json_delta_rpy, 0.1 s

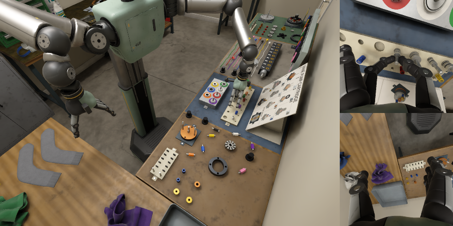R 325 -456 1267, 0 0 -100, 0 100 0, 126, tips 0 -75 145, 23 74 147, 0 74 147, -23 74 147. L 561 320 944, 1 -4 -100, -34 94 -4, 4, tips 0 13 144, 23 -95 136, 0 -9 146, -23 -92 138. Base. Camera 822 -515 1789, -46 42 -78, 73 68 -6

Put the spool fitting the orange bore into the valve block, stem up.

{"left": {"position": {"x": -1.1, "y": -0.5, "z": 9.7}, "grip": 0.00}}
